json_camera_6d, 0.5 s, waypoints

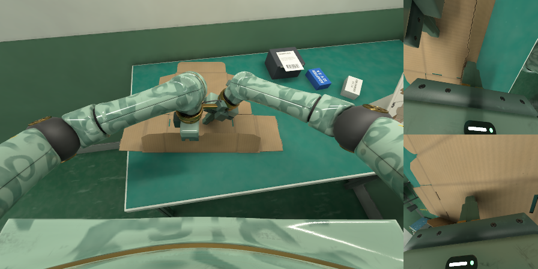R 16 -51 695, -50 43 75, 86 24 44, 0. L -30 7 599, 1 50 86, -1 86 -50, 0. Base. Camera 596, 0 -49 -87
{"right": {"position": [0.016, -0.051, 0.695], "rotation": [-0.006, -0.871, 0.491, 0.864, 0.243, 0.441], "gripper": 0.000}, "left": {"position": [-0.030, 0.007, 0.599], "rotation": [1.000, 0.002, -0.009, -0.006, 0.864, -0.503], "gripper": 0.000}, "base": [0.000, 0.000, 0.000]}

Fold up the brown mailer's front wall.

{"right": {"position": [0.015, -0.047, 0.699], "rotation": [-0.008, -0.867, 0.497, 0.867, 0.242, 0.436], "gripper": 0.000}, "left": {"position": [-0.051, 0.005, 0.574], "rotation": [0.991, -0.120, 0.063, 0.136, 0.860, -0.491], "gripper": 0.000}, "base": [0.000, 0.000, 0.000]}
